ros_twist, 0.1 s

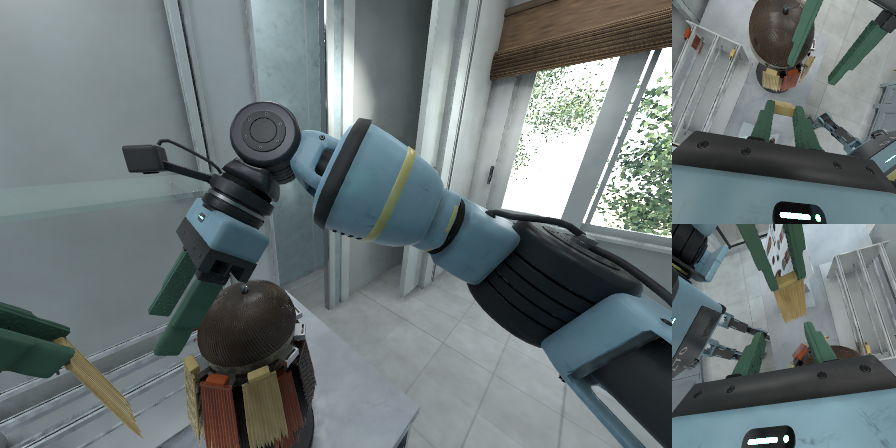R 405 148 425, -38 50 -78, 80 60 0, 55. L 369 222 435, 37 -33 -87, -67 -74 0, 27. Base. Camera 214 -7 593, 94 -7 -34, -7 -100 0

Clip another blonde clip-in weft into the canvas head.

right_twist: {linear: {x: -0.034, y: 0.057, z: -0.039}, angular: {x: 0.00, y: 0.00, z: 0.33}}
right_gripper: {position: 0.055}
left_twist: {linear: {x: -0.018, y: -0.052, z: -0.041}, angular: {x: 0.09, y: 0.04, z: -0.21}}
left_gripper: {position: 0.015}
cmd_vel: {linear: {x: 0.000, y: 0.000}, angular: {z: 0.00}}
